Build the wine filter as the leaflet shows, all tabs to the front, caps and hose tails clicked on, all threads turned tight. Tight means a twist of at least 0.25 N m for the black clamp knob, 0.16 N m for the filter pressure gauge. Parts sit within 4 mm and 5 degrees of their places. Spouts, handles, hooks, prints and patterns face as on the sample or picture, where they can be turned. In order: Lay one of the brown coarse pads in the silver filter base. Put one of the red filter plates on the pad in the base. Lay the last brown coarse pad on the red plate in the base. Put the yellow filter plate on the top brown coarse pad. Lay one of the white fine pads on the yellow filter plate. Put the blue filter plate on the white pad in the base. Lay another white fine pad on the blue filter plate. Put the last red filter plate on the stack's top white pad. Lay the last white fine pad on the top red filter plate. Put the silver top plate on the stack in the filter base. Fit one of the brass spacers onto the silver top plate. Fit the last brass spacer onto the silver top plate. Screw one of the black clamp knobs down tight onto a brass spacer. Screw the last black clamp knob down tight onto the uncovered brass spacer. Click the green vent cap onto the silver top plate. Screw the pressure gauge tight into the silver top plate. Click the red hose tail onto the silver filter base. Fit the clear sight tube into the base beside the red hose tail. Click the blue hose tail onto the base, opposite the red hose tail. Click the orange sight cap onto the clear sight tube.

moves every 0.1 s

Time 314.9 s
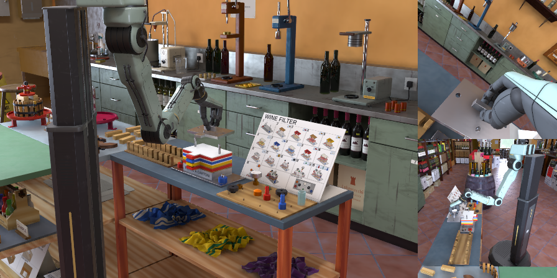C516 R499647842506600506571492570009t519542648i531569650m509570650r487551567e445626741

R495474447
R495479446499502501500
R496485447
R496491451499501500500
R496498456499502500500
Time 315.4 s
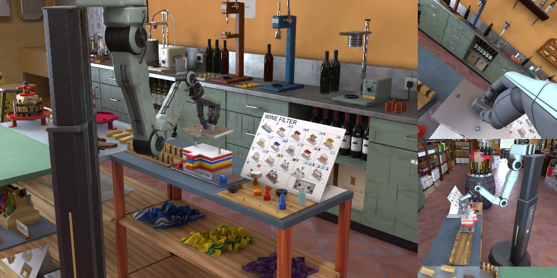C516 R495638811506600506573492568009t519542648i531569650m509570650r487551567e440633724

R497503464
R498507478
R499509491
R500506498
hold
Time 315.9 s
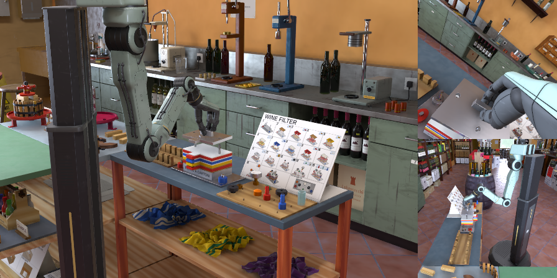C516 R494643803505600505574493567009t519542648i531569650m509570650r487551567e436635714

hold
hold
hold
hold
R501500501499502502500
